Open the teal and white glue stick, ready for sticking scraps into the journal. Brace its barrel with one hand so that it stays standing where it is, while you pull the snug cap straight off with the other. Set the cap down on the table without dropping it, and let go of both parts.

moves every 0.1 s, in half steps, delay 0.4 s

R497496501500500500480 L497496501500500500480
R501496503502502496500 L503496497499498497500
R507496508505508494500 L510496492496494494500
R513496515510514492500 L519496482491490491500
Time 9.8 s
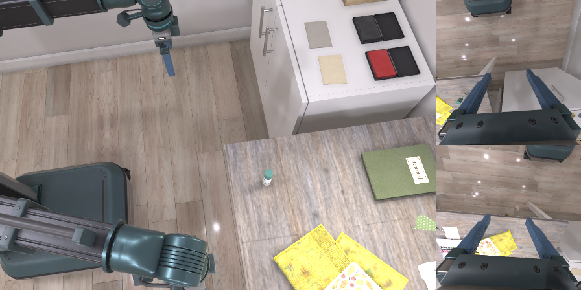C567 R481696264500600500486500599080e456633269 L459695399500600500487500599080e434633395

R520494523515520487500 L531494475488484488500
R525492527520526485500 L538494469486480487500
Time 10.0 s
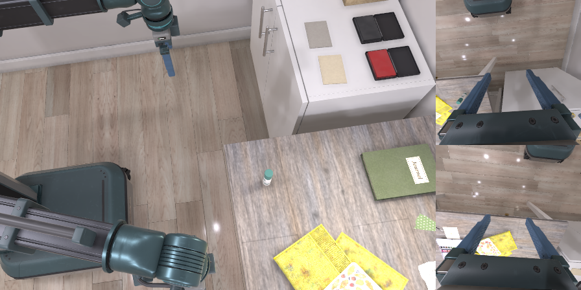C567 R481696265500600500487500599080e456633269 L459695399500600500486500599080e434633395

R524488529521528488500 L539492467483478488500
R524486529522528490500 L538490469482478492500
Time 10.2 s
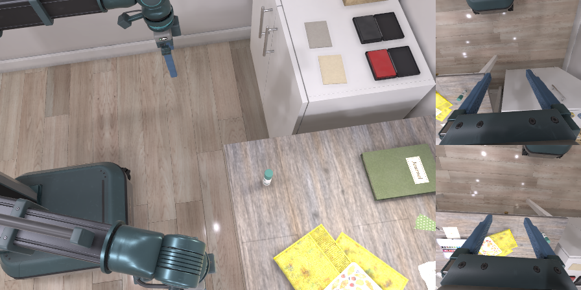C567 R482695266503600503490498600064e455633269 L460695397502600498483502599072e434633395

R524484529523528493500 L538488469482478492500
R525484527524528496500 L538488469481478493500
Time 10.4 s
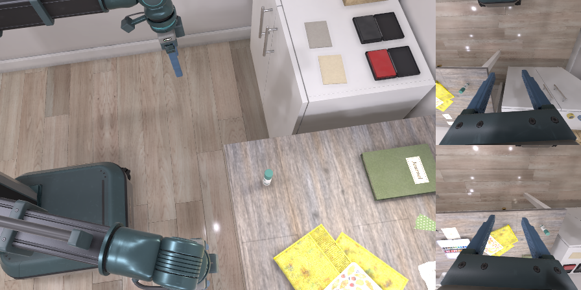C567 R485695268509599508499492600060e455633268 L465695394507600494477508597060e435633395

R525482527524526496500 L538488469482478496500
R525482527525526498500 L538488469481478498500
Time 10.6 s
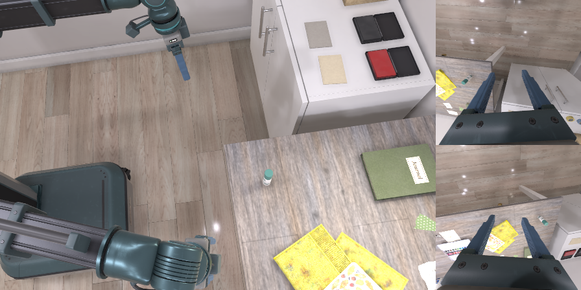C567 R488694271514598515509483598060e454633267 L469695390512599488469515594060e436633394

R525480527525526503500 L538486469480478500500
R525480527524526505500 L538486469481480502500
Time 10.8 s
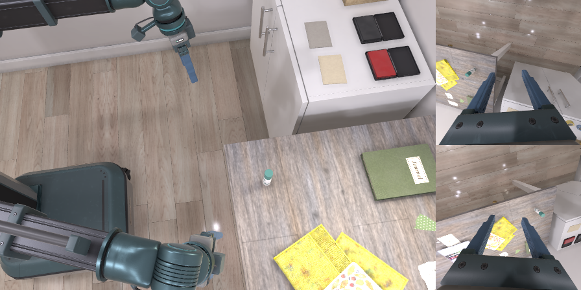C567 R491693275518596522519474595060e454633266 L474694387516597482462522590060e438633395

R524478529524526505500 L538486469481480502500
R524478529525526507500 L538486469480478504500
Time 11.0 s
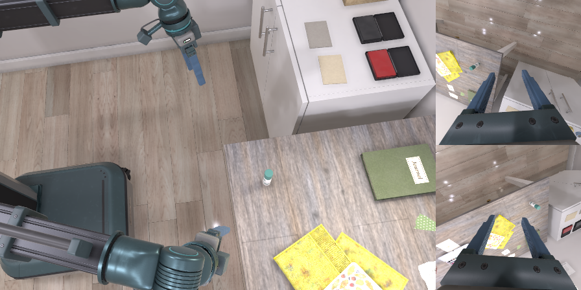C567 R494691278522593529528466590060e455633265 L478693383518596477455529584060e441633394

R522478528526524510500 L537486468481478507500
R523478526525524512500 L537486468482480510500
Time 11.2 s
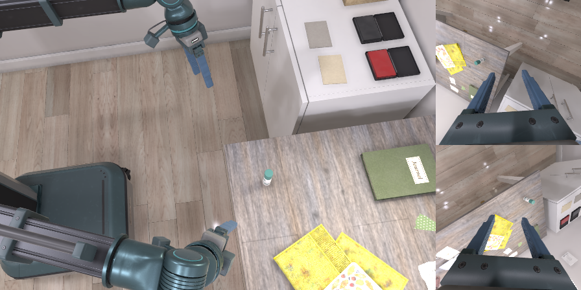C567 R497690280524591535538458583060e456633264 L483692380520594472448535578060e444633394

R525478527525524513500 L538486471482480510500
R524478529524522515500 L538486471482480511500
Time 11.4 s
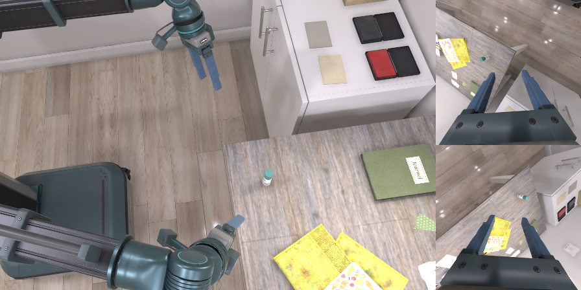C567 R500688284526587541547451574060e458633264 L487690376521592467441539571060e448633394

R522478528523520517500 L537486468483480512500
R522478528524520520500 L537488468484482515500
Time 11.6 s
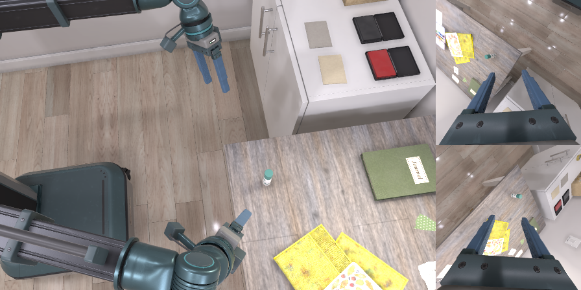C567 R503686287526584547556447564060e461633263 L491689373521590463434541563060e452633393

R522478528523520522500 L537488468484482515500
R523478526521520521500 L538488469485482517500
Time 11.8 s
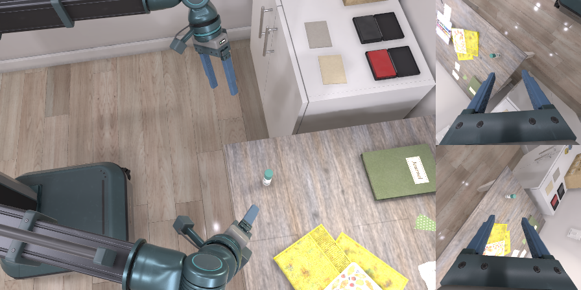C567 R506684290526581552564445554060e464633262 L496688369520588458428543555060e457633393

R525478527520518523500 L538488471485482517500
R524478529520518524500 L538486471485482517500
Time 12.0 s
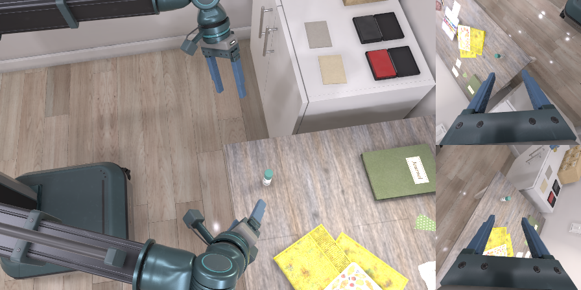C567 R508682293525578557572446543060e467633262 L500687366519587454422541546060e462633392

R522478528520518524500 L536488470487482518500
R522478528519516526500 L536488470489484519500
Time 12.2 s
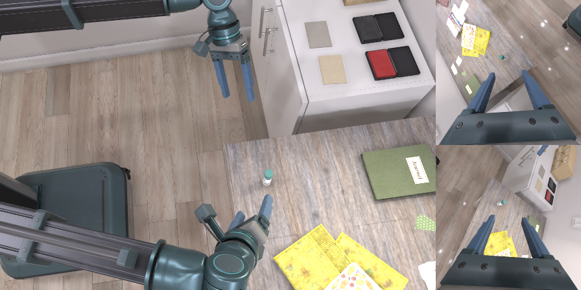C567 R511680296523575562579449533060e471633262 L505686362517585451416539538060e468633391

R522478528519516526500 L537488468488484521500
R523480526516516527500 L538488469490484522500
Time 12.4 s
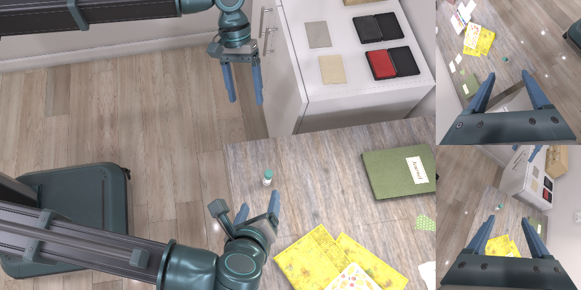C567 R514678299520572566586454523060e475633262 L509685359514584447411534530060e474633390

R523480526515516529500 L538488471490484522500
R523478526515514529500 L536486470492484523500
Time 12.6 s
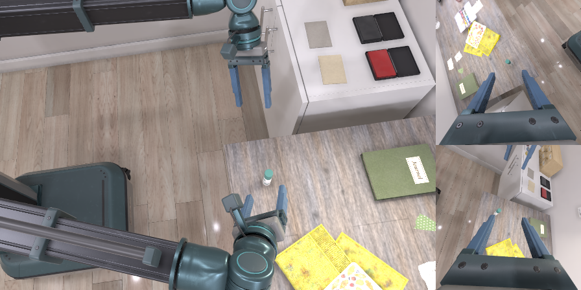C567 R517676302518569570591462514060e479633262 L513685356512582445407528523060e479633389

R522480528513514530500 L536486470494484523500
R518484524508512526500 L531488475496486518500
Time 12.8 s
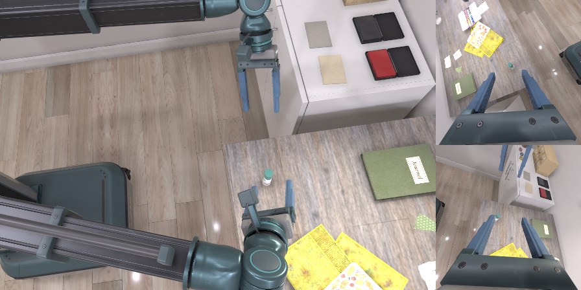C567 R520674305516566574595471506060e484633263 L518684352508581442404521516060e486633387

R512488517505508518500 L521492483497492512500
R505492509505504509500 L509492491497496505500
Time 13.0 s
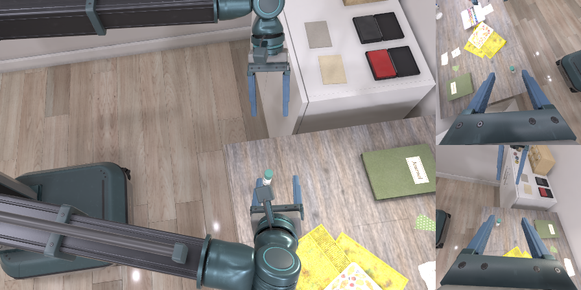C567 R523673307513563577598482499060e488633264 L522683349505579439401513509060e492633385

R500494504501502503500 L502494496499498502500
R497494501
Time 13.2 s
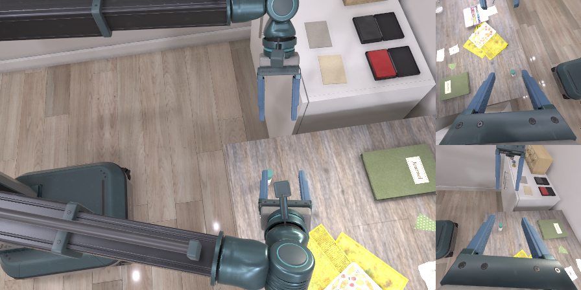C567 R525671310510561579600494493060e493633265 L526682345502578438400504503060e499633383

L497494501500500500500
R498494499500500500500
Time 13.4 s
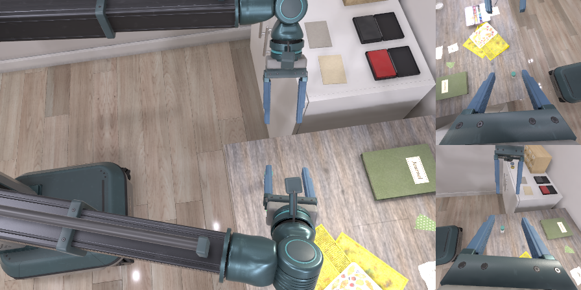C567 R527671312508560579600499490060e496632266 L528682344500578437400501500060e502632382

hold
R497494503 L497494503
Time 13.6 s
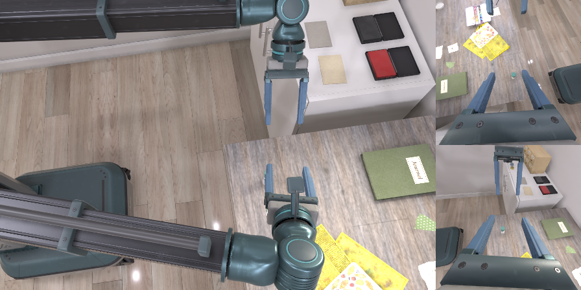C567 R527671312508560580599500490060e496633266 L529682343500578437400500500060e503633382

R489496510 L488494508
R483496518 L480494511
R478496523 L475494511
R480496519 L478494510
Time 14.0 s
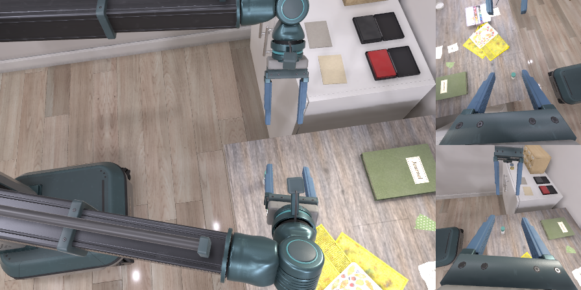C567 R527671312508560580599500490060e496633266 L529682343500578437400500500060e503633382

R488496512 L486496507
hold
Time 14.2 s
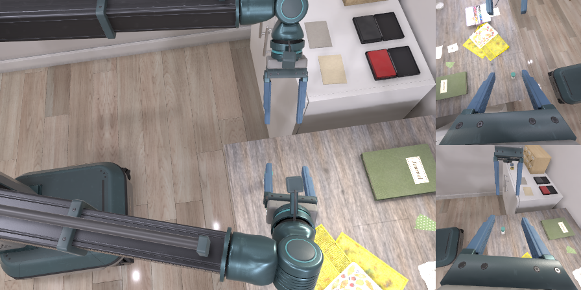C567 R526671313508560580599500490060e495633267 L528682344500578437400500500060e502633382

hold
hold
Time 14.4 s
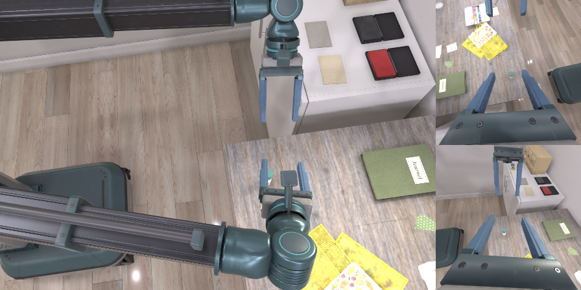C567 R524671315508560580599500490060e493633269 L525682345500578437400500500060e500633383

hold
hold
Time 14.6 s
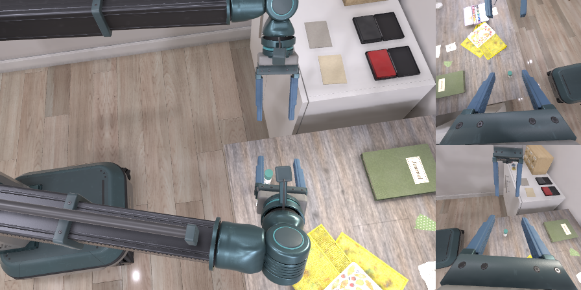C567 R523671316508560580599500490060e492633270 L524682346500578437400500500060e498633384

R497498501 L497496501
R497504501e502508501 L497504501e503508499
R497512501e502518501 L498514499e503518499
R498522499e502526501 L498522499e503526499
R498530499e502534501 L497530501e502534501
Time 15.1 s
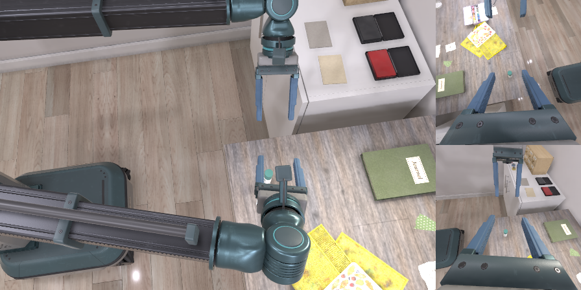C567 R523671317508560580599500490060e492633270 L524682346500578437400500500060e498633384

R497538501e502540501 L497538501e502540501
R499546502e503544503 L499544502e503544497
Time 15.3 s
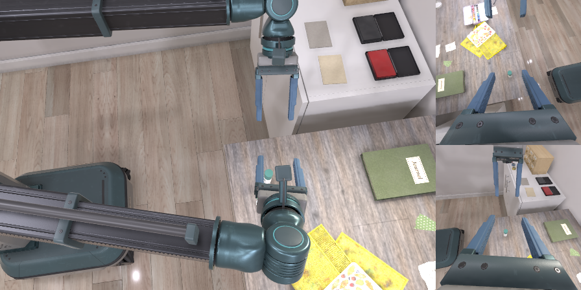C567 R523671317508560580599500490060e492633270 L524682346500578437400500500060e498633384

R499552502e502544505 L499550502e503544495
R497552501e502542505 L497552501e503542493
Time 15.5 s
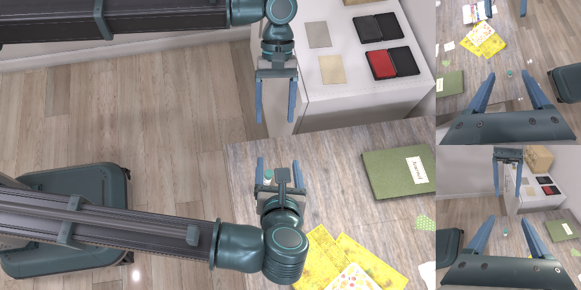C567 R523674316508560580599500490060e492636270 L524685346500578437400500500060e498636384

R497546501503500499500e501542503 L498546499e502542496
R497544501e502542501 L498546499e503542499
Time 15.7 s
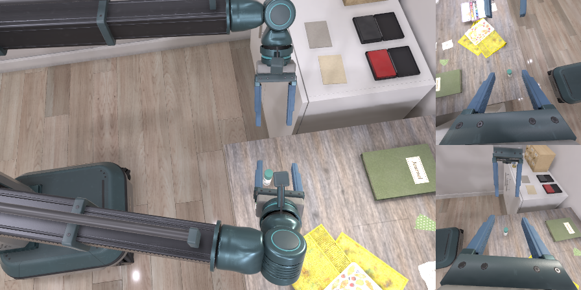C567 R523679316508560580599500490060e492641270 L524690346500578437400500500060e498641384

R497544501e502542501 L497544501e503542499
R498542499e502542501 L497544501e502542501
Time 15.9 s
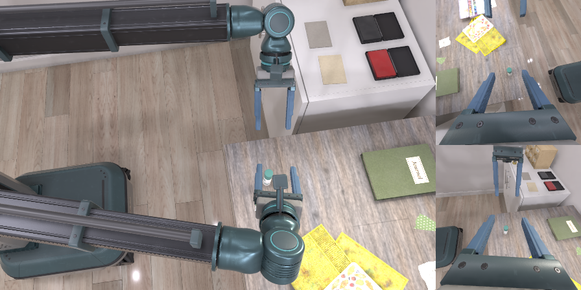C567 R523685317508561579599500490060e492646271 L524696346500578438400500500060e499646383

R498546499e502542501 L497548501e503542499
R497546501e501542503 L497548501e503542497
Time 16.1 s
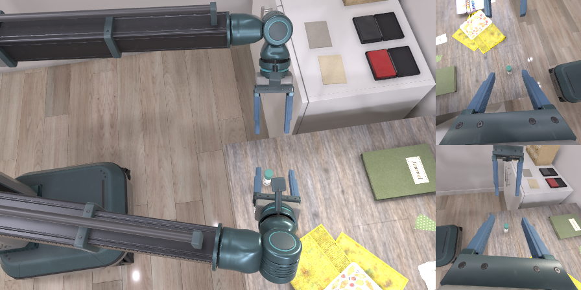C567 R523690317508562578599500490060e492651271 L524701346500579439400500500060e498651383

R497546501e501542503 L498546499e503542499
R497546501e502542501 L500546500e503542499
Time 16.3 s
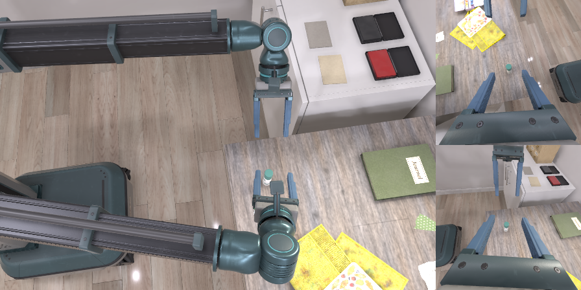C567 R523695317508562578599500490060e492656271 L524706346500579438400500500060e498656383

R500544500e502542501 L499546502e503542499
R499544502e502542501 L497546501e503542499
